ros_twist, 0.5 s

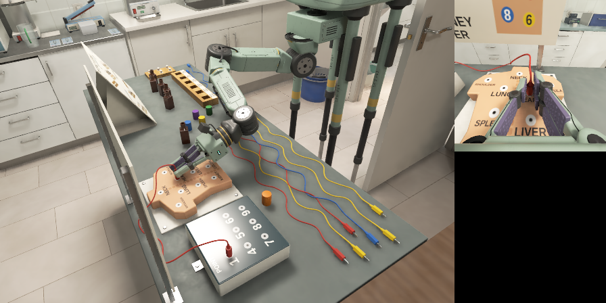R 898 280 67, 94 -1 -34, 0 -100 3, 12. Base. Camera 1055 929 611, -35 -72 -60, -87 48 -7

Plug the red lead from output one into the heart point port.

twist: {linear: {x: 0.000, y: 0.000, z: 0.000}, angular: {x: -0.01, y: 0.00, z: 0.00}}
gripper: {position: 0.027}
cmd_vel: {linear: {x: 0.000, y: 0.000}, angular: {z: 0.000}}
